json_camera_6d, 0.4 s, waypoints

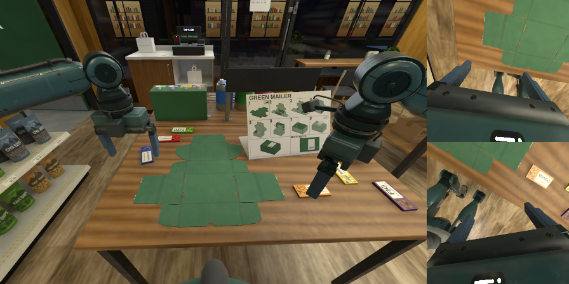R 242 74 359, -1 80 60, 71 -42 56, 110. L -215 25 444, 0 80 60, 100 0 -1, 110. Base. Head 0 37. Camera 535, 0 -80 -60
{"right": {"position": [0.242, 0.074, 0.359], "rotation": [-0.701, -0.434, 0.566, 0.713, -0.419, 0.563], "gripper": 0.110}, "left": {"position": [-0.215, 0.025, 0.444], "rotation": [0.006, -0.598, 0.802, 1.000, 0.004, -0.005], "gripper": 0.110}, "base": [0.000, 0.000, 0.000], "head": [0.007, 0.641]}

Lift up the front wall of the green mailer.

{"right": {"position": [0.243, 0.075, 0.358], "rotation": [-0.701, -0.434, 0.565, 0.713, -0.419, 0.562], "gripper": 0.110}, "left": {"position": [-0.215, 0.026, 0.444], "rotation": [0.006, -0.599, 0.801, 1.000, 0.004, -0.005], "gripper": 0.110}, "base": [0.050, 0.012, -0.030], "head": [0.007, 0.641]}
